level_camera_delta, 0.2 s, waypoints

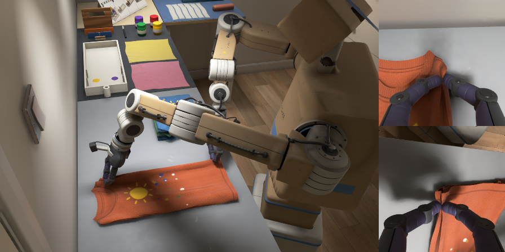R 113 796 770, -2 92 -38, 31 -36 -88, 0, tips 0 -9 143, 0 7 143. L -241 797 668, -39 91 -12, -28 0 96, 0, tips 0 9 145, 0 -8 145. Base. Camera 1584, 2 65 76, 100 -4 0

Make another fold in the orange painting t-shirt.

R499502502501500500500t500524486i500467478 L500502502500499499499t500487494i500517492 B500500499
